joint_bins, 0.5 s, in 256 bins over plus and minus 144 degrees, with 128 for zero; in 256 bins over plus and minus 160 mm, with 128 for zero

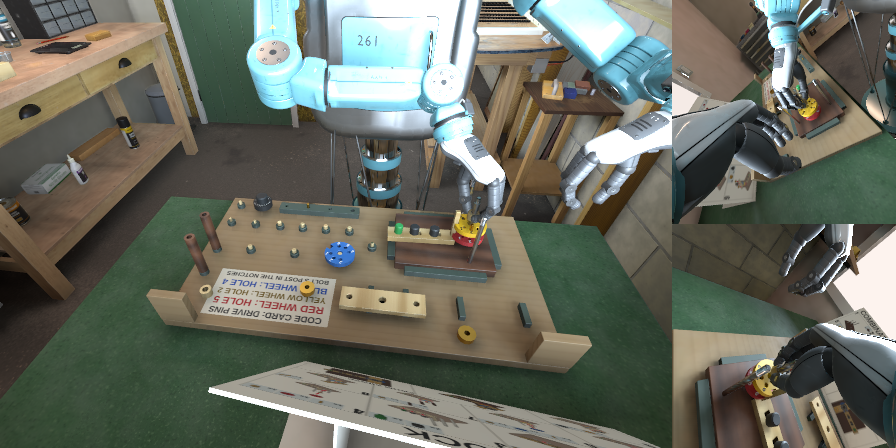R joints 70 -5 -93 88 26 -67 61, 423 175 909, 11 3 -99, 76 64 10, 9, tips 17 37 123, 24 61 124, 7 61 124. L joints 39 48 -15 92 87 -95 -58, 459 322 981, 0 1 -100, -20 98 1, 28, tips 15 -25 125, 24 -68 126, 6 -68 125. Torso joints 343. Base. Camera 925 5 1306, -74 -12 -66, -14 99 -3

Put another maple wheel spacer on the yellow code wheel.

128 128 128 128 128 128 128 0 127 114 134 130 136 132 128 135 132 128 128 128 128 128 128 128 73 128 128 128 128 128 128 128 128 128 128 128 128 128
